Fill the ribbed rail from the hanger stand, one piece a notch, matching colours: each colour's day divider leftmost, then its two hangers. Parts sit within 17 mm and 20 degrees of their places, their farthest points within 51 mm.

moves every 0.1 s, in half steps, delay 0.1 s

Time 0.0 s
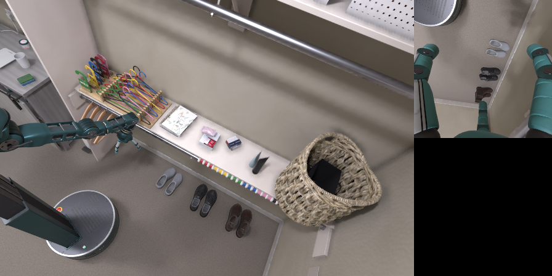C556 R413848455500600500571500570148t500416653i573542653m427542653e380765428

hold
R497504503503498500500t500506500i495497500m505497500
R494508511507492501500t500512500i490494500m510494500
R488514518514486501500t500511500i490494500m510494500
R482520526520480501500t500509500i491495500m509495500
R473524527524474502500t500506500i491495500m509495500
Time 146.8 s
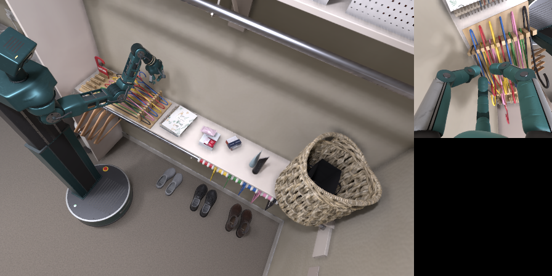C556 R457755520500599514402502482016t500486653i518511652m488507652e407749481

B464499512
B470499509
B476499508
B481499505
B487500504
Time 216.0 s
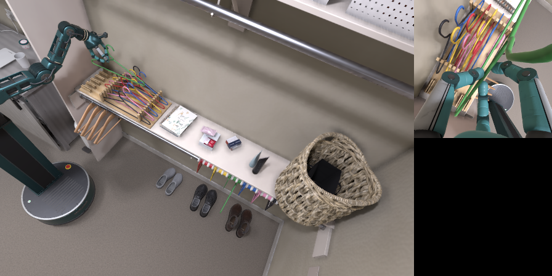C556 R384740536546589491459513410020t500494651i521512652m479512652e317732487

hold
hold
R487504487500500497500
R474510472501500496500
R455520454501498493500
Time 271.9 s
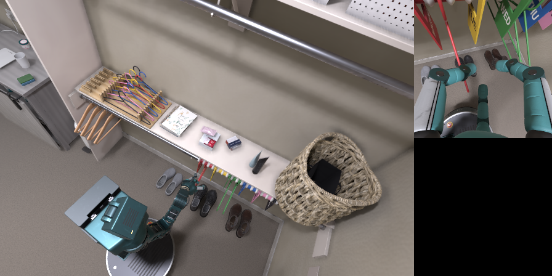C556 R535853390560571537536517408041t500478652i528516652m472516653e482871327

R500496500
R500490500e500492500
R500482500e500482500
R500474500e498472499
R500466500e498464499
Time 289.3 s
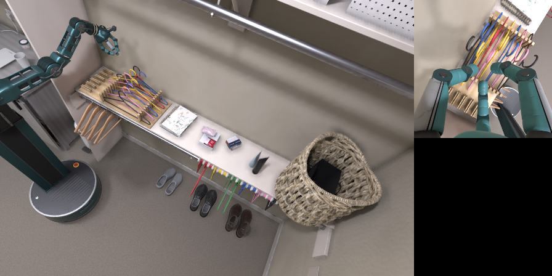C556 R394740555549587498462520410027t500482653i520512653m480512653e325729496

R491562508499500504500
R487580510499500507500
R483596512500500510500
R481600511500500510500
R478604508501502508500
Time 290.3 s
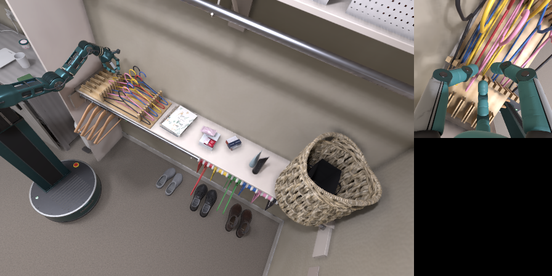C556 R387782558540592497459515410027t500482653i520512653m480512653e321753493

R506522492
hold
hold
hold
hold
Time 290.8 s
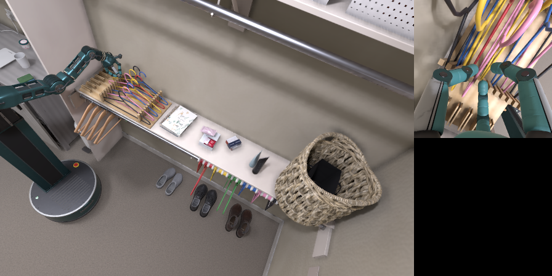C556 R389788557540592497459515410027t500482653i520512653m480512653e321756492

hold
R504516498503500500500
R508532493506498499500
R514548488
R517552488503500500500
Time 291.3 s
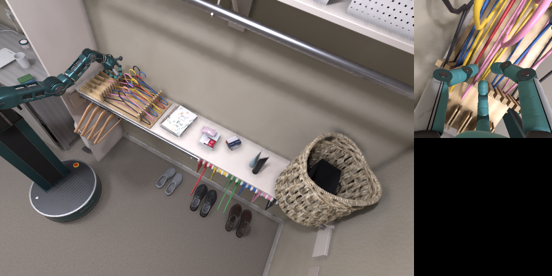C556 R390792556540592500460517410027t500482653i520512653m480512653e321759491

R517548488
R513540493
R513526500
R509516505
R505506504
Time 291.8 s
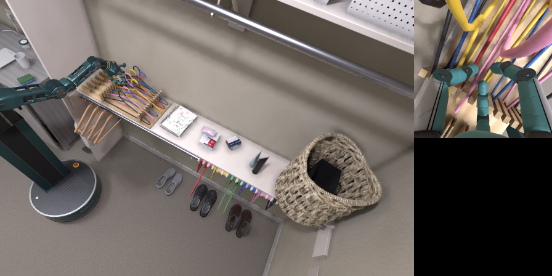C556 R394802555540592500459517410027t500482653i520512653m480512653e322762488

hold
Ri500500499m501500499
hold
Rm501499498
R503502503
R503502503501500498500i499499500
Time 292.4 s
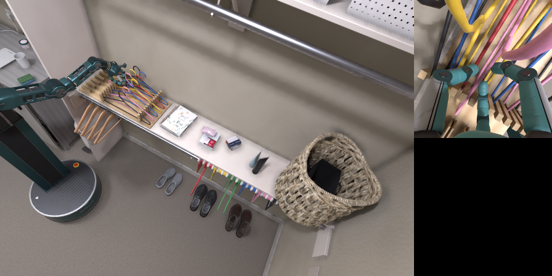C556 R394803555540592500459517410027t500482653i521512652m479512652e323761488

hold
hold
Rt500506500m501500501
Rt500507500i500500501m503498501
Rt500508499m504498501
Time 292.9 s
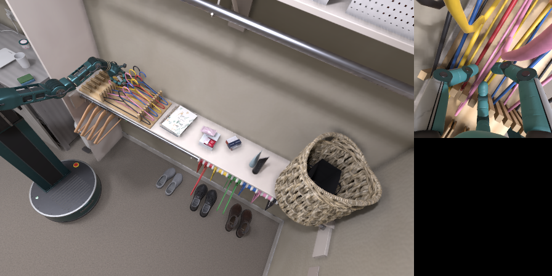C556 R394803555540592500459518410027t500483653i521512652m479512651e323761488

Rt500509497
Ri498499500m504498500
Rt500506498
Rt500508497i497498499m503498499
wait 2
R500486503498500499500t500505497i499500498m499501498
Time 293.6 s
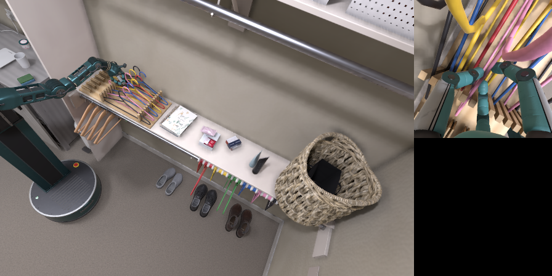C556 R394803555540592500460518410020t500493652i521512653m480512654e323761488

R497470503498500496500t500506496i500500498m497502499
R497448503497500495500t500508495m497502499
R497436503496500492500m499500499
R496426502496500492500t500509496i497498499m502499499
R494422501495500493500i495497500m506497499
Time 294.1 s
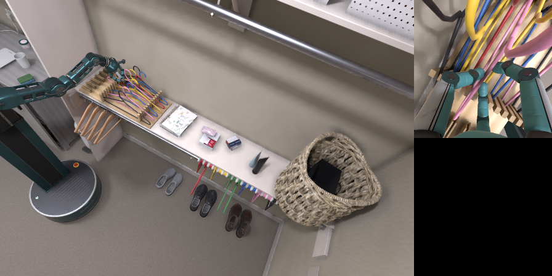C556 R394794556544590499460518410023t500494651i522513652m477514652e322759490

R498412499497500495500
R498408499497498495500
R498404499t500501499i498499499m503498500
R500398500498500499500i497498498m502499500
R500394500t500496502i498499498
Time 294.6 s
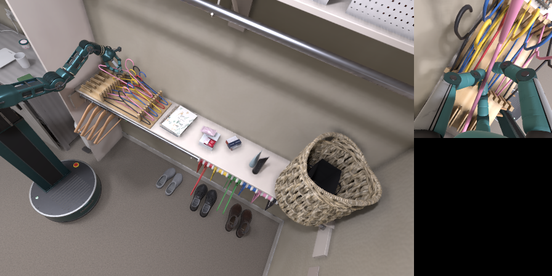C556 R394772556548588497462517409016t500497650i521512653m481511652e323750493

R498396499498500499500t500495502m499500500
R497402500t500495502i500500499
R498410499t500501500i501501501m499501500
R500432500t500503499
R500456500
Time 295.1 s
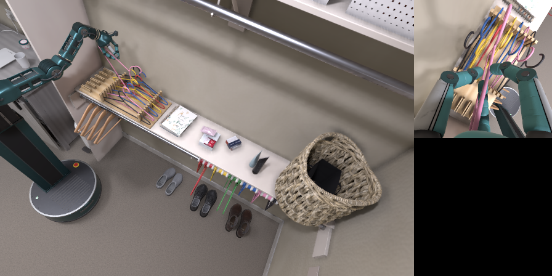C556 R394746556548587496462517409019t500491652i519511651m480512652e324731496

R500478500t500502499
hold
hold
hold
hold
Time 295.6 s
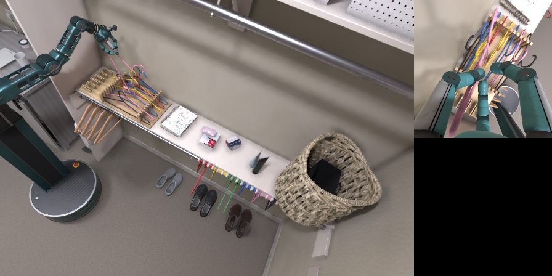C556 R394740556548587496462517409018t500495651i520512652m480512653e325725496

hold
hold
hold
hold
hold
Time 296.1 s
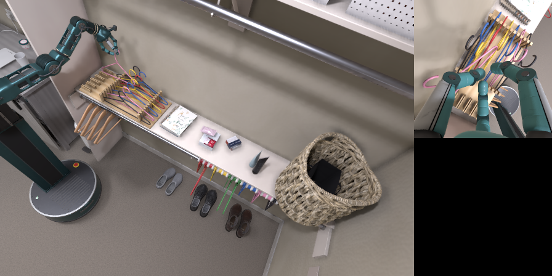C556 R394740556548587496462517409018t500495651i520512652m480512653e325725496

hold
Rt500494500i504502500m497502500
Rt500495499
Rt500495499
Rt500493501
Rt500491502
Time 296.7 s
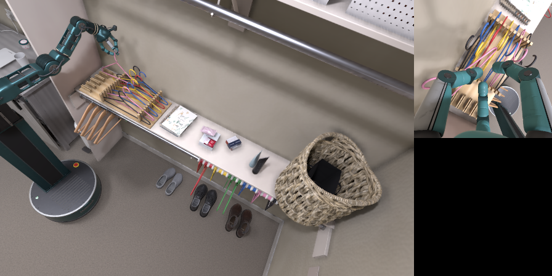C556 R394740556548587496462517409026t500490650i523513652m477513653e325725496

Rt500490502
Rt500491502
hold
hold
Rt500499500
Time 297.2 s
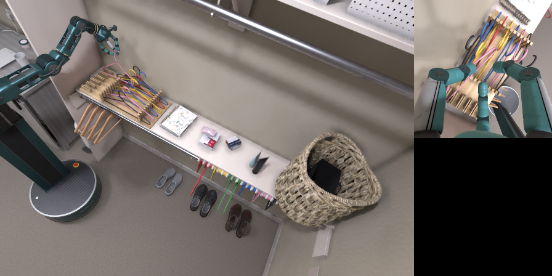C556 R394740556548587496462517409034t500478652i524514652m477514653e325725496

hold
hold
R488512508503498497500
R475526516505496494500
R455548528508492491500
R440560536512490489500
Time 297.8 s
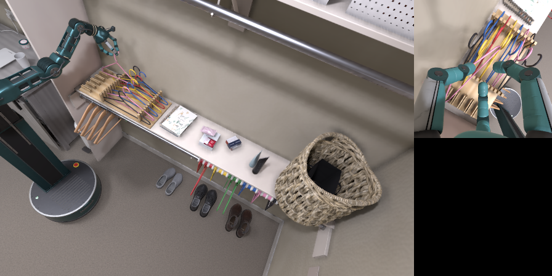C556 R391742557550586498463519409036t500476653i524514652m477514653e323731497

R429572543513486487500
R428574545514486486500
R428576545515486484500
R428578545515486484500
R427578546514486486500
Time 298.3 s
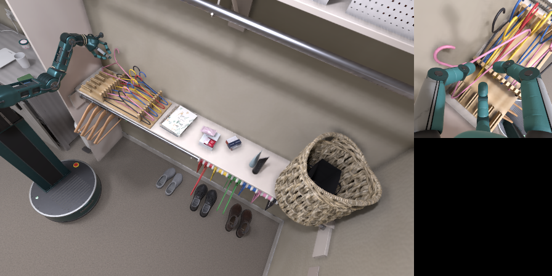C556 R373762570560578516479536409036t500476653i524514652m477514653e311759497

R432576546514486486500
R455576543512490489500
R484574539509492492500
R510558529
R523538516
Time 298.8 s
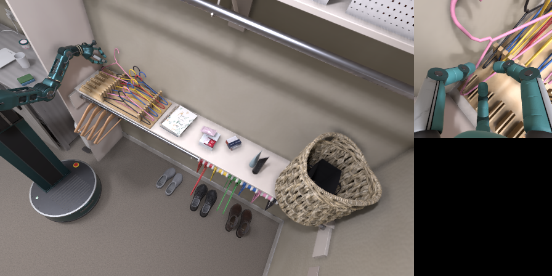C556 R362781581566569530491546412036t500476653i524514652m477514653e299775493

R518518507
hold
R500498500
hold
hold
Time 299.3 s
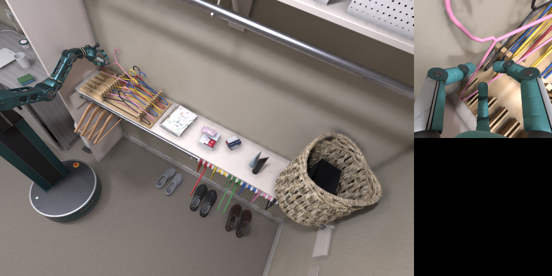C556 R364784583566569530491546412036t500476653i524514652m477514653e301775493

R512514504500500497500
R521526509
R528534513498500499500
R532534515498498499500
R530532514
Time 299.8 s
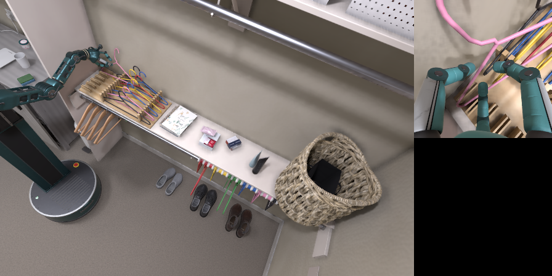C556 R369790585566569529492546411036t500476653i524514652m477514653e302773493

R524524512
R518516509
R514512508
hold
R502502501
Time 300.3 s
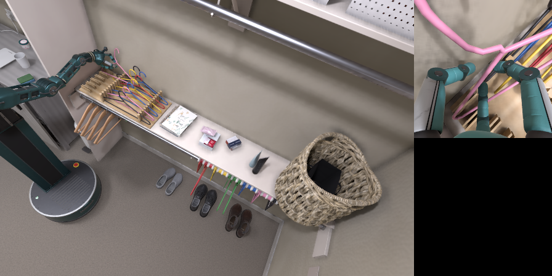C556 R374795588567568530493545411036t500476653i524514652m477514653e306767495

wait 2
Rt500506501i496498501m504498501
hold
Rt500506501i496498501m504498501
Rt500508499i496497500m505497500
Rt500509498i495497500m505497500
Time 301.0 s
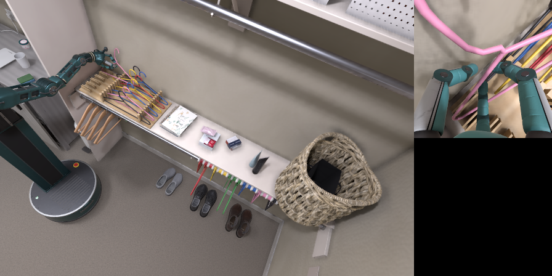C556 R374795588567568530493545411028t500481654i521512653m479512654e306767495

Rt500510497i495497499m506497499
Rt500508498i494497499m505497499
hold
hold
Rt500501499
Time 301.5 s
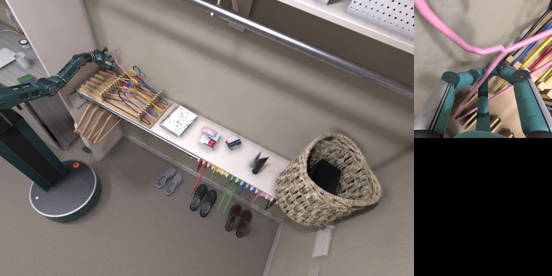C556 R374795588567568530493545411009t500494651i514508653m486508653e306767495

Rt500501499
hold
R500498500
R500488497
R502476494
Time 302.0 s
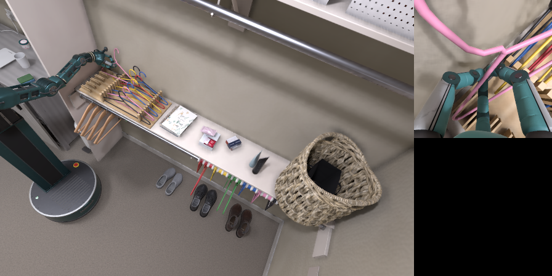C556 R374795588567568530493545411006t500496650i513507652m487507653e306767495

R503468490499502502500
R503462487
R499454482497504503500i499500500
R499450476493506505500i499499500
R497446475492508507500i498499500
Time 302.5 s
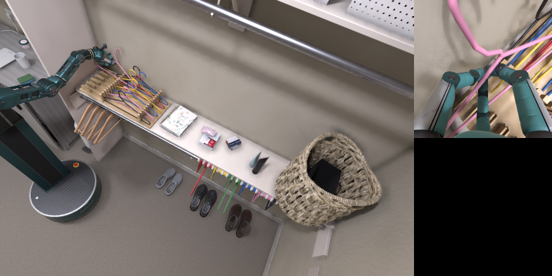C556 R375787585566570528491544411006t500496650i513507653m487507653e306768495

R497444472491510508500
R497442472491510508500t500500501
R497440472492510507500t500499501i500500499
R497438475492510507500
R499436476492510509500t500499501i501501499
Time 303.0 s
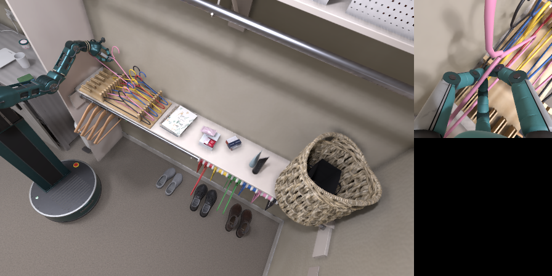C556 R374773578563575518481537409005t500495651i511507653m487507653e307763497

R499432479492508509500
R502434478492508507500t500501499i502501500
R501432480492508507500i502501501
R502432478492508507500
R500430477492508504500i500500502
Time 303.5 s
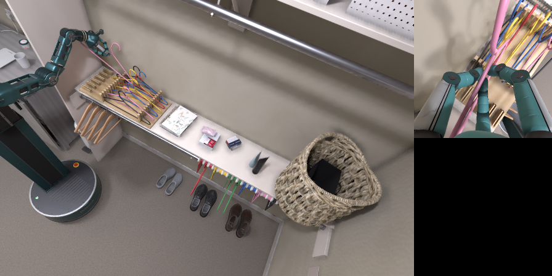C556 R374756572559580508472530409007t500495651i513508652m487507653e310750501

R499434473490508502500i498499501
R498436470490506500500i496498500
R498436468490504497500i495497499
R499438466489504494500i495497497
R498440468491504495500i498499498
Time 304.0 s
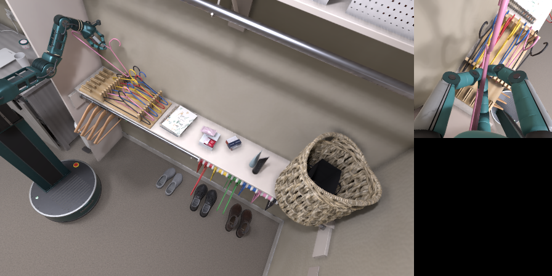C556 R374739565558581498467522408005t500495651i512507654m487507653e311738504

R497448472491504495500i502501499
R498458478493504497500i504502500
R497478487i504502500
Rt500501500i504502500
R500500500i502501500
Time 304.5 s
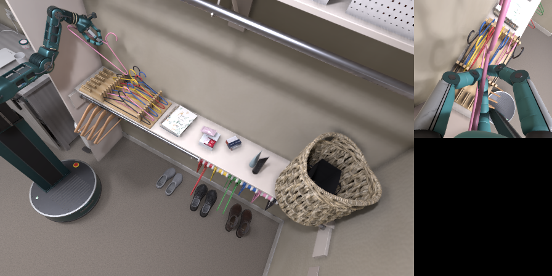C556 R374728558561579491464517408006t500495651i513507652m487507653e311731504

Ri499499500
hold
R498498496i496497500
R491500482501504498500t500499500
R482502465503510497500i496498500
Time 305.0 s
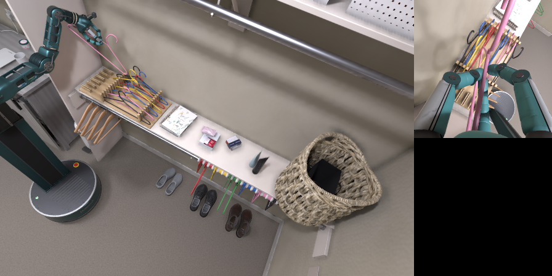C556 R374728558561579491464517408008t500495651i514508653m487507653e311731504

R472504442504516498500i495497499
R463506422505522497500t500501499
R461514405505526497500t500502499i497498498
R463520399503528497500t500504498i500500498
R469526395501528498500
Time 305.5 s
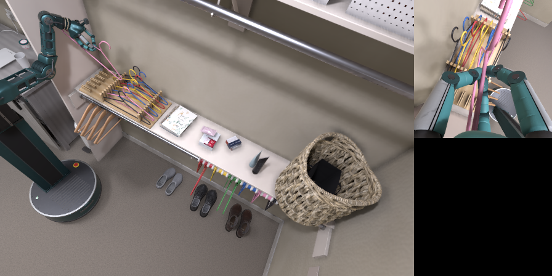C556 R367729542561578486452522415005t500493651i510506653m487507653e308744504

R476532396500526500500
R494542403498518499500
R516550410497506497500
R542556419494490498500
R559560424491476498500
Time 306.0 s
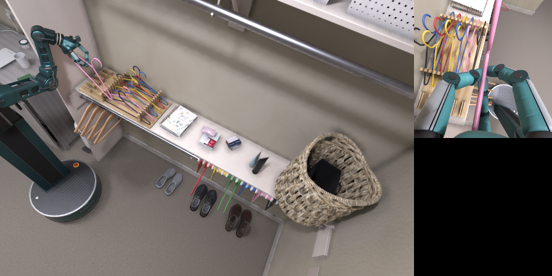C556 R363738517560577477440524424005t500496650i511506651m487507653e308761497

R563564425488470496500
R557566420489468494500
R546564417489466494500
R537562412488464496500
R529558410488464496500
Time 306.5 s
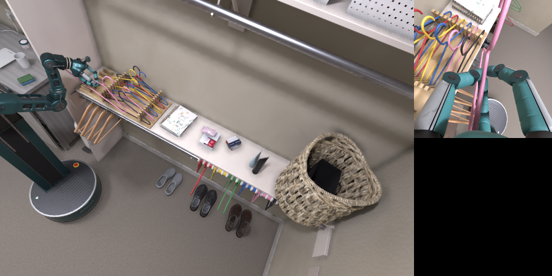C556 R378755497568572487462519409005t500496650i511506651m487507653e319780475

R519556413491464495500
R509550425492464494500
R500544439494466495500
R495530458495474496500
R494518475498482499500
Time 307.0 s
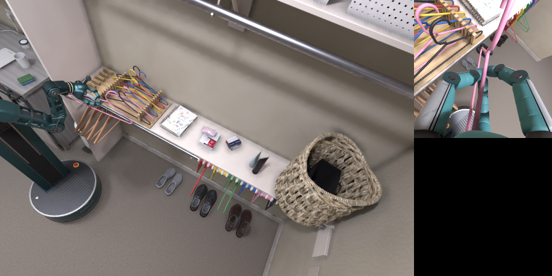C556 R382768477573568503493512401005t500496650i511506651m487507653e320794449

R498508490500490500500
hold
R499500502500500500500
R499500502
hold
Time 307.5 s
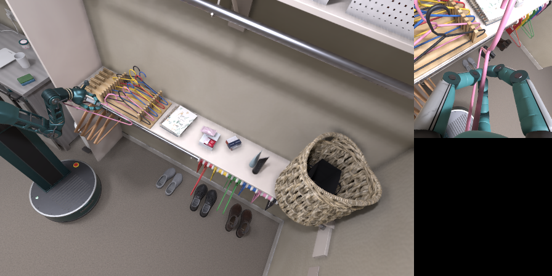C556 R382771473573567509502512401005t500496650i511506651m487507653e319796443

hold
B501500500
B505500500
B510500500
R503500497 B514500500
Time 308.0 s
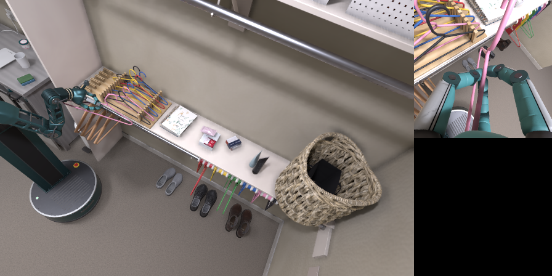C556 R382771473574567509502511401005t500496650i511506651m487507653e319796443

B518500501
B522500501
B527500501
B531500501
B534500501
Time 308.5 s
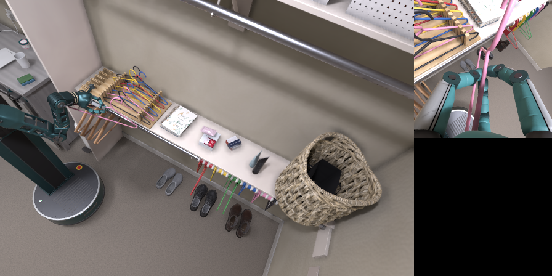C556 R391771467574567509502511401005t500496650i511506651m487507653e328796438

B538500501
B542500501
B545500501
B548500501
B551500501
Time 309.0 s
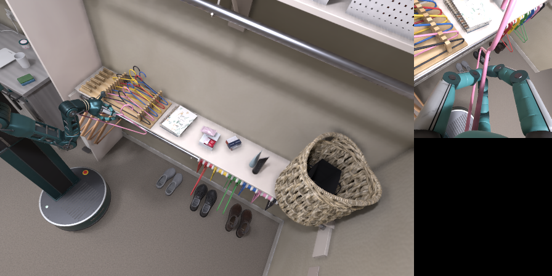C556 R407771457574567509502511401005t500496650i511506651m487507653e344796426

B555500502
B558500502
B561500502
B563500502
B566500502
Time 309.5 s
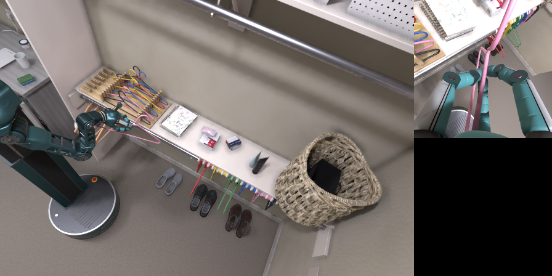C556 R433771439573567510503511401005t500496650i511506651m487507653e368796411

B569500502
B570500502
B572500502
B574500502
B576500502
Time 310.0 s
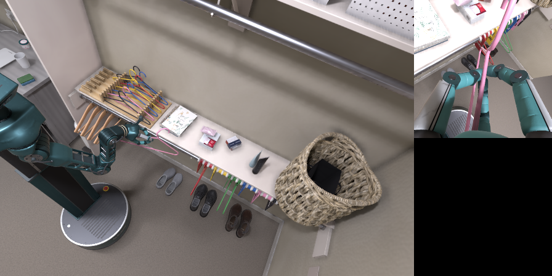C556 R463771420573567510503511401005t500496650i511506651m487507653e397796391

B577500502
B578500502
B579500502
B580500502
B580500502
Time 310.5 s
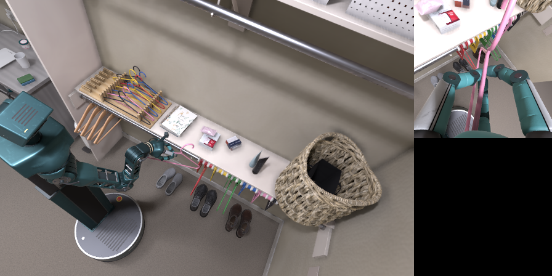C556 R496771398573567511504511401005t500496650i511506651m487507653e431796369

B580500502
B581500502
B580500503
B580500503
B578500502
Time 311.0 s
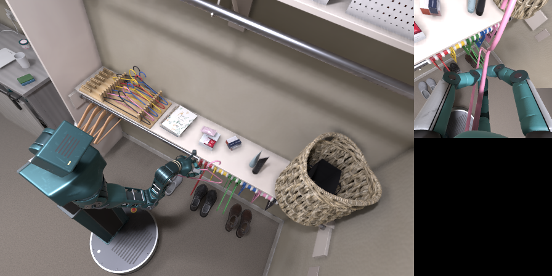C556 R531771377573567511505512401005t500496650i511506651m487507653e465796347

B578500502
B577500502
B576500502
B574500502
B573501502
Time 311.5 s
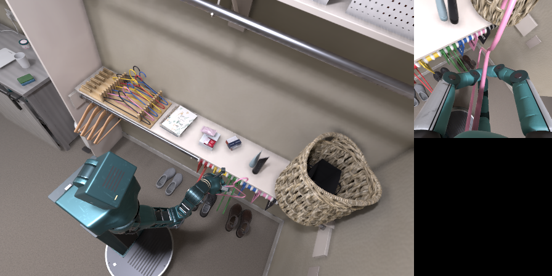C556 R564771356573567512505512401005t500496650i511506651m487507653e499796326

B571501502
B569500501
B567500500
B564500501
B561500502
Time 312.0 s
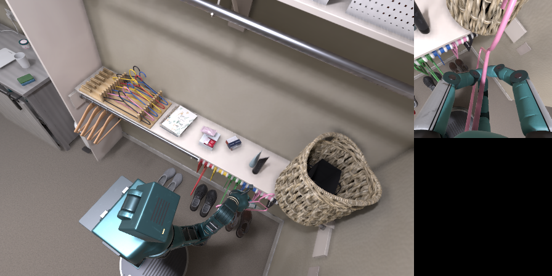C556 R591771339573567512506512401005t500496650i511506651m487507653e530796307

B558500501
B555500502
B552500501
B549500501
B546500501
